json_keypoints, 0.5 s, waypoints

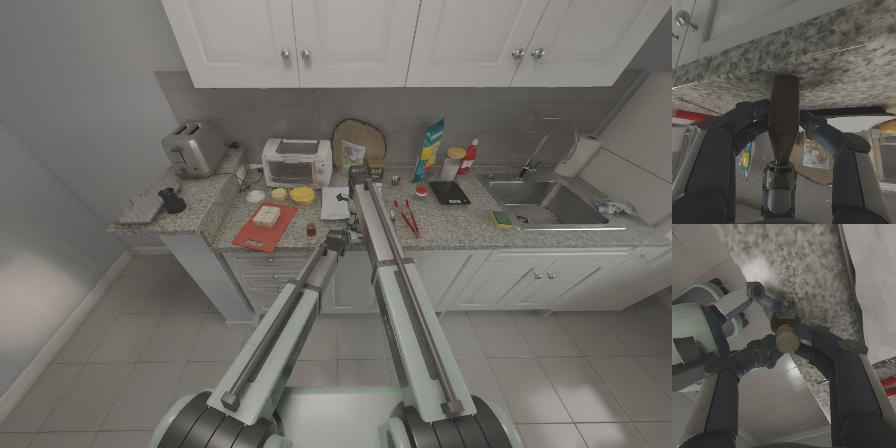R 733 -88 1020, 0 0 -100, 91 -41 0, 15, tips 0 -15 144, 12 18 146, -12 17 146. L 732 -85 955, 70 -31 -64, 41 91 0, 26, tips 0 22 145, 12 -21 147, -12 -22 146. Camera 43 -1 1689, 72 -1 -70, -1 -100 0
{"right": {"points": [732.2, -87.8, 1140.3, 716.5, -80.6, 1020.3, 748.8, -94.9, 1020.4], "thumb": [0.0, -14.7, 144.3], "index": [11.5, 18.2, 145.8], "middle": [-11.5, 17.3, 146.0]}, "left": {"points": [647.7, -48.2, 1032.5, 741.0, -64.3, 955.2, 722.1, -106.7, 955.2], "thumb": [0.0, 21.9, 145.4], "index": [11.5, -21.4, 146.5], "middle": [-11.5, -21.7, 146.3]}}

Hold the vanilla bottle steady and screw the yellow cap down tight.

{"right": {"points": [733.9, -85.9, 1139.2, 734.2, -76.1, 1019.1, 734.3, -96.5, 1019.2], "thumb": [0.0, 11.1, 130.5], "index": [11.5, -4.5, 136.1], "middle": [-11.5, -4.2, 137.0]}, "left": {"points": [647.6, -48.2, 1032.9, 738.1, -70.9, 955.7, 725.2, -100.0, 955.6], "thumb": [0.0, 10.9, 141.0], "index": [11.5, -12.7, 144.2], "middle": [-11.5, -12.9, 144.4]}}
